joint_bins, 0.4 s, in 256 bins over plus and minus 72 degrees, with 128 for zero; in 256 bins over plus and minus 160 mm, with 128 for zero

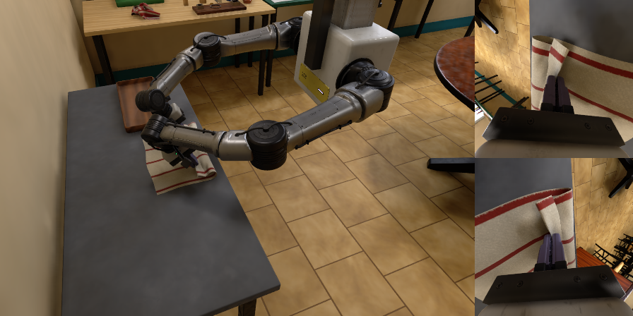R joints 87 8 -100 54 116 -102 -44, 570 -48 44, -53 0 -85, -85 -1 53, 2. L joints 83 18 -91 60 108 -107 -44, 570 120 44, -53 -1 -85, 85 1 -53, 2. Torso joints 265. Camera 671 868 738, -24 -70 -68, -95 32 1

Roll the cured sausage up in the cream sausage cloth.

128 128 128 128 128 128 128 113 128 128 128 128 128 128 128 114 128
